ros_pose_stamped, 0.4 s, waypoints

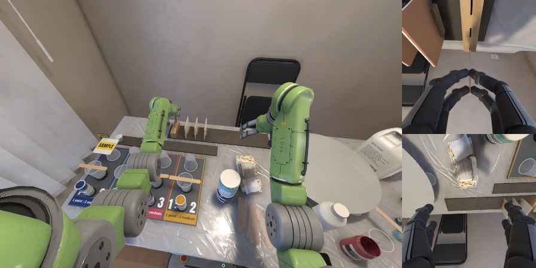R 553 -170 303, 34 2 -94, 0 100 2, 126, tips 18 -74 147, 18 74 147, -18 74 147, -18 -74 147. L 815 279 150, 69 1 -73, -1 100 0, 0, tips 18 6 147, 18 -8 148, -18 -6 147, -18 10 147. Base. Camera 112 12 782, 65 9 -75, 14 -99 0
right_pose: {position: {x: 0.5534, y: -0.1703, z: 0.3035}, orientation: {x: 0.000, y: 0.985, z: 0.009, w: 0.173}}
right_gripper: {position: 0.1261}
right_thumb: {thumb_x: 0.0184, thumb_y: -0.0738, thumb_z: 0.1467}
right_index: {index_x: 0.0184, index_y: 0.0737, index_z: 0.1467}
right_middle: {middle_x: -0.0184, middle_y: 0.0737, middle_z: 0.1467}
right_ring: {ring_x: -0.0184, ring_y: -0.0737, ring_z: 0.1467}
left_pose: {position: {x: 0.8149, y: 0.2786, z: 0.1498}, orientation: {x: -0.003, y: 0.929, z: 0.002, w: 0.370}}
left_gripper: {position: 0.0000}
left_thumb: {thumb_x: 0.0185, thumb_y: 0.0058, thumb_z: 0.1472}
left_index: {index_x: 0.0184, index_y: -0.0075, index_z: 0.1477}
left_middle: {middle_x: -0.0184, middle_y: -0.0056, middle_z: 0.1470}
left_ring: {ring_x: -0.0184, ring_y: 0.0101, ring_z: 0.1468}
base: {forward: 0.0000, left: 0.0000, turn_left: 0.000}

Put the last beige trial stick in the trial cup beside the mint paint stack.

right_pose: {position: {x: 0.5531, y: -0.1703, z: 0.3036}, orientation: {x: 0.000, y: 0.985, z: 0.009, w: 0.174}}
left_pose: {position: {x: 0.8141, y: 0.2789, z: 0.1953}, orientation: {x: -0.003, y: 0.929, z: 0.002, w: 0.369}}
left_thumb: {thumb_x: 0.0185, thumb_y: 0.0023, thumb_z: 0.1452}
left_index: {index_x: 0.0184, index_y: -0.0010, index_z: 0.1444}
left_middle: {middle_x: -0.0184, middle_y: 0.0003, middle_z: 0.1445}
left_ring: {ring_x: -0.0184, ring_y: 0.0065, ring_z: 0.1448}
